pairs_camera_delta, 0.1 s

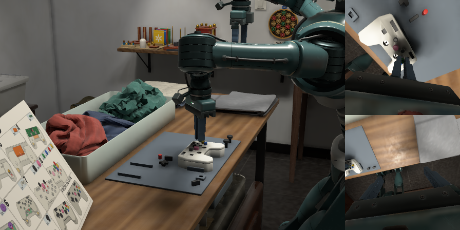R 240 -253 1706, 1 96 29, 37 -27 89, 110. L 83 64 1450, 1 96 29, -40 -26 88, 8. Base. Camera 1381, -1 -96 -29

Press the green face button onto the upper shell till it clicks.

R: position x=+0 y=+0 z=+0 | L: position x=+0 y=+11 z=+3 grip=-8 | base forward=+0 left=+0 turn_left=+0.0
